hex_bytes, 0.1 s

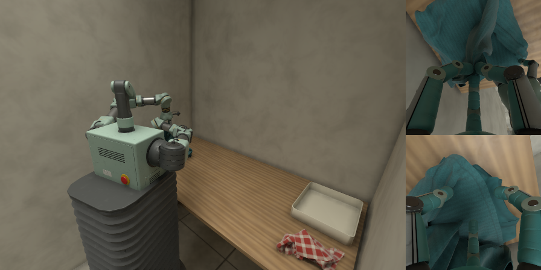R -304 631 1238, 0 100 0, -97 0 25, 69, tips 0 -42 147, 37 21 147, -37 21 147. L -258 471 1358, 0 98 21, 76 14 -63, 2, tips 0 11 144, 8 -4 142, -7 -3 142. Base. Camera 1531, 1 36 93, 100 -2 0

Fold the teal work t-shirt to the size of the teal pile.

8007F881E80080080082C800800800800800800800800800800800800800800800E47800800800800800800800800800800800800
